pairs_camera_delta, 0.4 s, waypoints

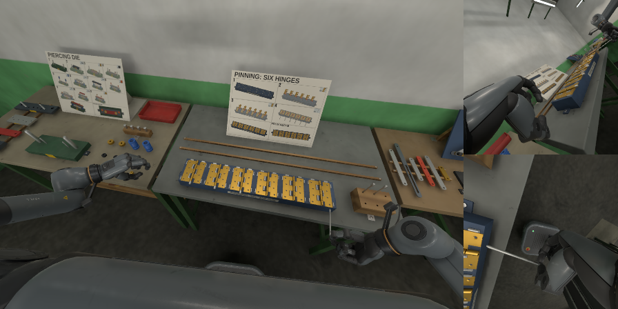R 309 270 565, -84 2 54, 29 86 42, 0, tips 17 35 107, 25 54 109, 6 45 64, -13 42 57. L -329 60 676, 55 20 81, -67 69 29, 15, tips 17 -24 108, 26 -68 109, 6 -44 75, -13 -40 67. Base. Head 6 54. Camera 677, 0 -59 -81

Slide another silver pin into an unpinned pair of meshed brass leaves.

R: position x=-4 y=+6 z=+15 rotation rx=+4.0 ry=+2.4 rz=-11.7 grip=+1 thumb thumb_x=+2 thumb_y=+7 thumb_z=-3 index index_x=-1 index_y=-6 index_z=-4 middle middle_x=+0 middle_y=+0 middle_z=+0 ring ring_x=+0 ring_y=-1 ring_z=+0 | L: position x=-1 y=+0 z=+0 grip=+1 thumb thumb_x=+0 thumb_y=+1 thumb_z=+1 index index_x=+0 index_y=+0 index_z=+0 middle middle_x=+0 middle_y=+0 middle_z=+0 ring ring_x=+0 ring_y=+0 ring_z=+0 | base forward=+0 left=+0 turn_left=+0.0 | head pan=+0.2 tilt=+0.0
